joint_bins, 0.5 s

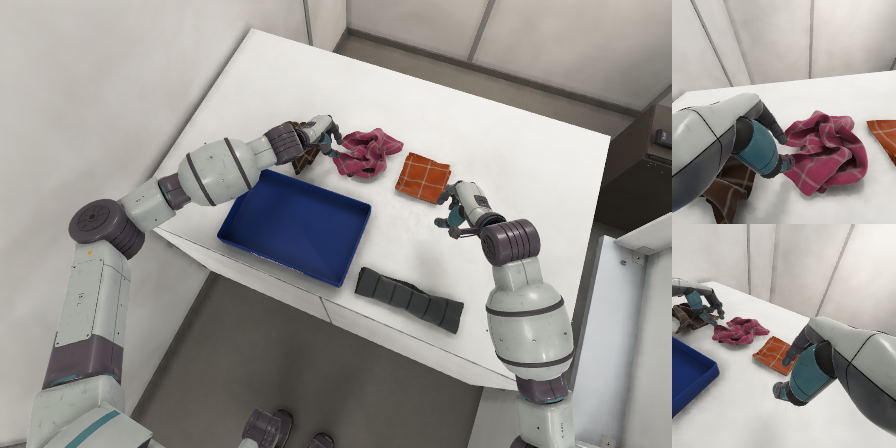R joints 83 39 -43 96 62 -65 31, 843 -122 953, -3 38 -93, 96 26 8, 19, tips 21 31 153, 23 85 155, 9 54 93. L joints 97 45 -74 83 48 -48 73, 950 234 861, 18 -38 -91, -94 -33 -5, 11, tips 22 -36 153, 23 -80 155, 9 -55 93. Torso joints 406. Base. Camera 404 -83 1847, 30 20 -93, 45 -89 -4

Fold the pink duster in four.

128 128 128 128 129 128 127 40 128 128 128 128 128 128 128 128 128 127 127 128 126 128 129 128 25 128 128 128 128 128 128 128 128 128 128 128 128 128
